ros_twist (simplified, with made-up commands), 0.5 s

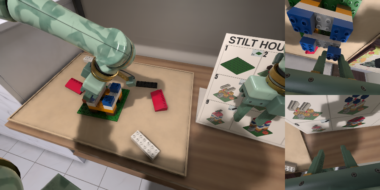R 497 -126 131, 0 0 -100, 23 -97 0, 43. L 391 333 107, -13 55 -82, -97 -24 0, 30. Base. Head 27 48. Camera 194 36 442, 60 30 -74, 45 -89 0

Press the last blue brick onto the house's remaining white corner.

right_twist: {linear: {x: 0.000, y: 0.000, z: 0.000}, angular: {x: 0.00, y: 0.00, z: 0.00}}
right_gripper: {position: 0.043}
left_twist: {linear: {x: 0.002, y: 0.003, z: -0.016}, angular: {x: 0.01, y: 0.01, z: 0.00}}
left_gripper: {position: 0.000}
cmd_vel: {linear: {x: 0.000, y: 0.000}, angular: {z: 0.000}}
head: {pan: 0.00, tilt: 0.00}
